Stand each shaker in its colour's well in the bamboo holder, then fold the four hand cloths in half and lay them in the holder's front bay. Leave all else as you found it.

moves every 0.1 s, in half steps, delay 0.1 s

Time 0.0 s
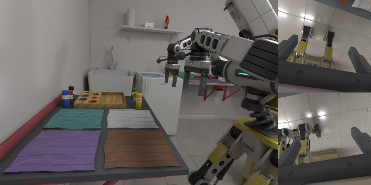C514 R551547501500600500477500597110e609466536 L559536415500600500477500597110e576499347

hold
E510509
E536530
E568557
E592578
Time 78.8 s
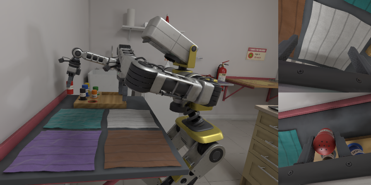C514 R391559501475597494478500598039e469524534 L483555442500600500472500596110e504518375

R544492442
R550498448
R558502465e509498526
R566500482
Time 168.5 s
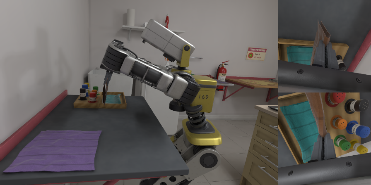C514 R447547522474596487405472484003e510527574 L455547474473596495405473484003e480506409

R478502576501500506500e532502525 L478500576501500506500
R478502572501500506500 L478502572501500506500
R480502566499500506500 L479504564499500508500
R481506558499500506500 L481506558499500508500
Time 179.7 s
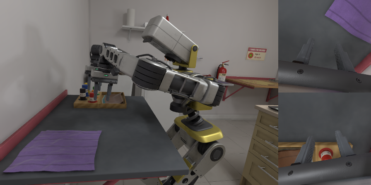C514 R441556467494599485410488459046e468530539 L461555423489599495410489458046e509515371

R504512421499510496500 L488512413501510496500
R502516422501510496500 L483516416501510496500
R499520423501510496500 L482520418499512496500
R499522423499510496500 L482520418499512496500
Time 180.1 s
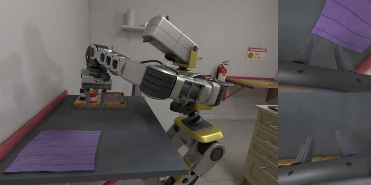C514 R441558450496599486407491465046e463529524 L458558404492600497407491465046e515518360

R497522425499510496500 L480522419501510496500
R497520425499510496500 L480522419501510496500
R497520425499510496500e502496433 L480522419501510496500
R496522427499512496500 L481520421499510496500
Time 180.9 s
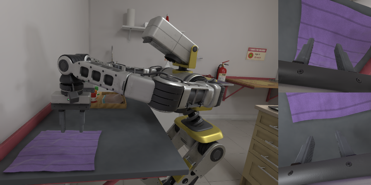C514 R440568418500599486402498480046e464530493 L450568370498600500402498480046e520525353

R484530456499506497500 L474528453499506497500
R482530462501506498500 L474530459498506499500
R483530464500504500500 L475530464500504500500
R485530471500502500500 L480532474500504500500
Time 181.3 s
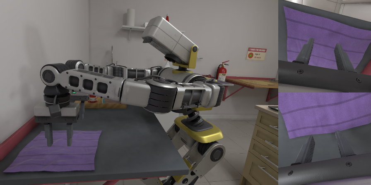C514 R437574408502599487401500485046e468532480 L444574360500600500401500484046e517527357

R488530481500502500500 L484532480
R493528489 L490528486
R496526494 L496524494
R499518497 L498518499500500500500
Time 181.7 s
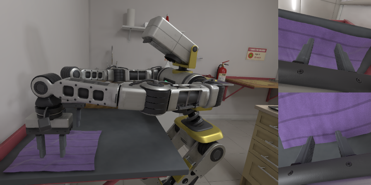C514 R434581405502599487401500486046e471534473 L441581356500600500401500486046e513530360

R499512497 L500512500
R500506500 L500506500
hold
hold
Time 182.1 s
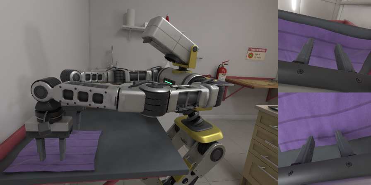C514 R434583404502599486401500486046e471535473 L441583356500600500401500486046e513532360

hold
R500504500 L500504500
R498508499 L498508499
R498514499 L498514499
R500518500 L498516499
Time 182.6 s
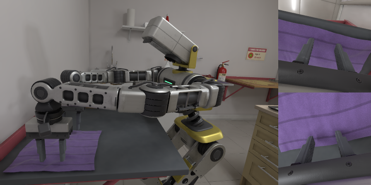C514 R434584404502599486401500486046e471536473 L441584356500600500401500486046e513533361

R500516500500502500500 L500516500
R498512499 L500514500
R499510497 L500512500
R501510498 L500510500
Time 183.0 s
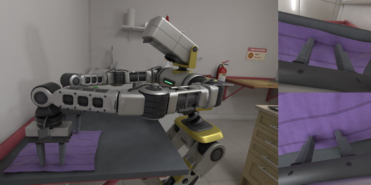C514 R434587404502599486401500487046e471537473 L441587356500600500401500486046e513534360

R502508501 L500508500
R500506500 L500508500
R500504500 L500506500
L500504500
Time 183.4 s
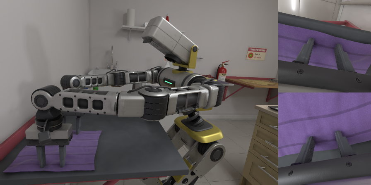C514 R434588404502599486401500486046e472538473 L441589356500600500401500486046e513535361

R500506500
hold
hold
R500506500500500500494 L498504499500500500495
hold
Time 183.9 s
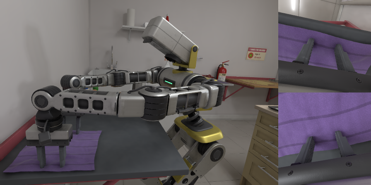C514 R434588404502599486401500486041e472538473 L441589356500600500401500486041e513535361

hold
hold
R497506501500500500495 L500504500500500500494
hold
hold
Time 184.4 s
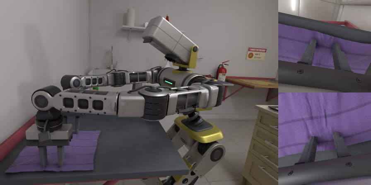C514 R434588404502599486401500486036e471538473 L441589356500600500401500486036e513535361

hold
R497506501500500500494 L498504499500500500495
hold
hold
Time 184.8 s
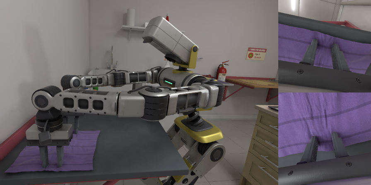C514 R434588404502599486401500486031e471538473 L441589356500600500401500486031e513535361

hold
R497506501500500500494 L498504499500500500494
hold
hold
hold
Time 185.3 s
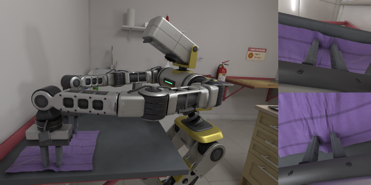C514 R434588404502599486401500486026e471538473 L441589356500600500401500486025e513535361

R497506501502500501495 L500504500500500500495
hold
hold
hold
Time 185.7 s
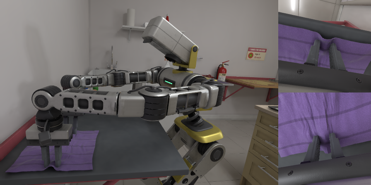C514 R434588404502599486401500486022e471538473 L441589356499600500401499486021e513535361

R498506499500500500494 L501504498501500498494
hold
hold
hold
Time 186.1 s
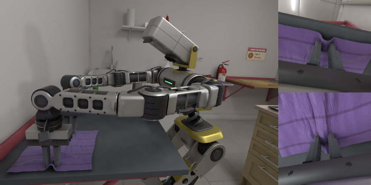C514 R434588404502599486401500486016e472538473 L441589356500600500401500486016e513535361

R497506501500500500493 L500504500500500500494
hold
hold
hold
R499506502500500500495 L501506498501500498495
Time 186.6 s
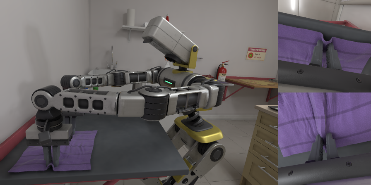C514 R434588404502599486401500486009e471538473 L441589356499600500401499486010e513535361

R499506502500500500495 L501506498501500498495
L501504498
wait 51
R499502502 L501500498
R499496502 L501494498
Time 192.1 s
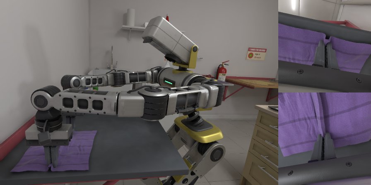C514 R434588404502599485401499486003e471539473 L441589356500600500401500486003e513535361

R500488500 L501486498
R502478501 L502476501
R502470501 L502470501
R502466501 L502466501
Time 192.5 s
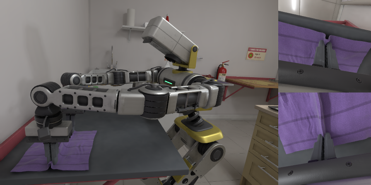C514 R434584404502599486401500486003e471536473 L441585356500600500401500486003e513533361

R502464501e501472498 L502462501e500488500
R504460501 L504460501e505476498
R507458505 L508458503
R511456506 L509454505
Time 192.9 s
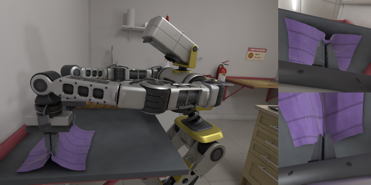C514 R435577404502599486401500486003e471532474 L442577356500600500401500486003e513530360

R510454508 L513454507
R512450508 L514450509
R517450512502500501500 L519452511499500502500
R520454515501498503500 L524454515499498502500
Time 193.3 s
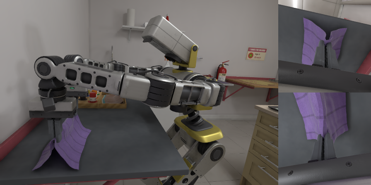C514 R438567406501599486401499486003e470527476 L444567358500600500401500486003e515524358

R525458519499496502500 L531458521499496504500
R529460525499494504500 L538460526499494504500
R531462528501494504500 L543462528499494504500
R532464528500492506500 L544464530501492504500
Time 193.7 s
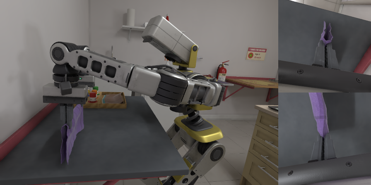C514 R443558411499599485402497483003e467524483 L452558362497600499402497483003e522520352

R531468532498492506500 L545468535500492506500
R530472536499492504500 L546472539498492506500
R528478540499490504500 L546476544498490506500
R528482542500488506500 L545482547499488504500
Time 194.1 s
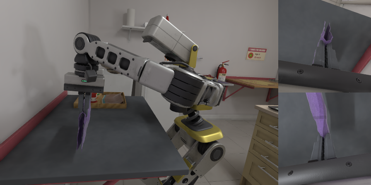C514 R450551418496599484403492477003e465522492 L462551370492600497403492477003e529518347

R527486545500486506500 L547486553499486504500
R527488545498486506500e495490556 L547488554498486506500
R526490547498486506500e498480559 L548490555500488506500e521476495
R526488547498486506500e500484555 L547490554500488506500e520468498
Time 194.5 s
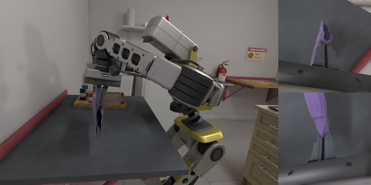C514 R456548429492598482407486466003e463520506 L473548383488599495407487467003e534515344

R523490542499488504500 L542490549498488506500e513474500
R520492534499490504500 L537492540499490504500
R515496524 L525494530499492502500
R509496516499496502500 L517496519
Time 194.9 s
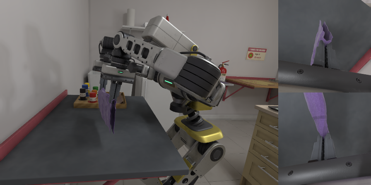C514 R460546436490598480410483460003e463519513 L480546391484599493410483460003e536511344

R504498508 L507498509500498500500
hold
hold
hold
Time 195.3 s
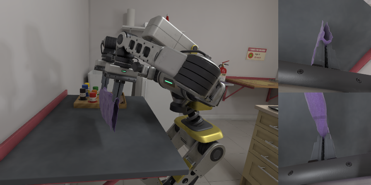C514 R461546437490597480410482459003e463520515 L482545393484598492410483459003e536510345

hold
hold
hold
B500500498
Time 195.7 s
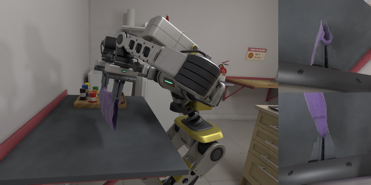C514 R461546437490597480410482459003e463520515 L482545393484598492410483459003e536510345

B500500490
B500500476
R499500502 L499500502 B500500460
R499500504 B500500446
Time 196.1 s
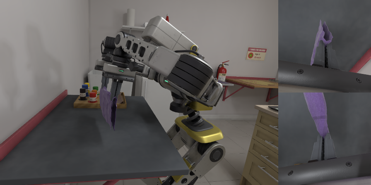C514 R460546442489597481409482463003e465520518 L479546397484598493409483463003e532511346

L498500501 B500500436
L498500501 B500500431
B500500431
B500500434
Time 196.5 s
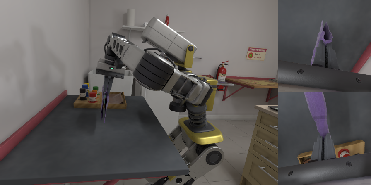C514 R458546464486597483403482482003e477520536 L468546415483598496403483482003e512510354

B500500441
B500500452
B500500466
L502500498 B500500482
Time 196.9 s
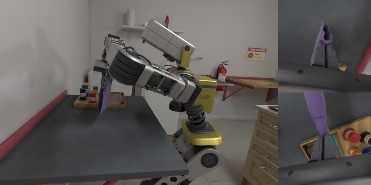C514 R461546482483597486402482499003e494520552 L461546433483598499402483499003e491510367

R500500498
hold
L500500498
R500500500
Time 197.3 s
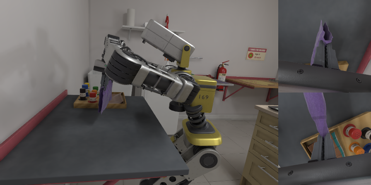C514 R461546483483597486402482500003e494520553 L461546434483598499402483499003e491511367

hold
hold
hold
hold
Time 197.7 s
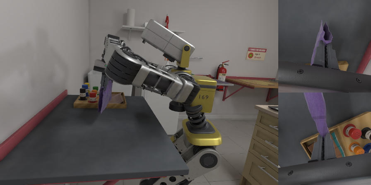C514 R461546483483597486402482500003e494520553 L461546434483598499402483499003e491511367

hold
hold
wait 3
R497500508 L499500508
R494500519500498502500 L496500518500498502500
